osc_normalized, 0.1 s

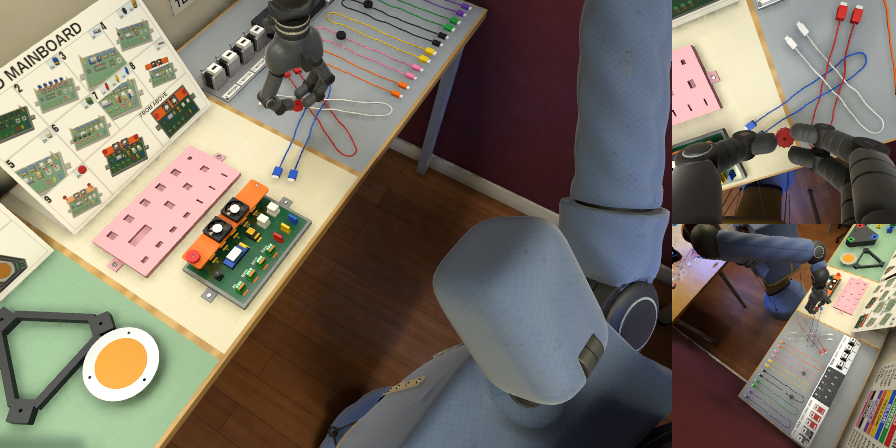R 706 -109 876, 1 0 -100, 2 -100 0, 13, tips 0 -19 159, 15 16 161, -15 16 161. Base. Camera 72 258 1618, 41 -31 -85, -57 -82 3

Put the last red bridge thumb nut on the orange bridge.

[-0.063, 0.122, -0.010, 0.004, 0.002, 0.287, 1.00, 0.000, 0.000, 0.000, 0.000, 0.000, 0.000, 0.000, 0.000, 0.000, 0.000, 0.000, 0.000]
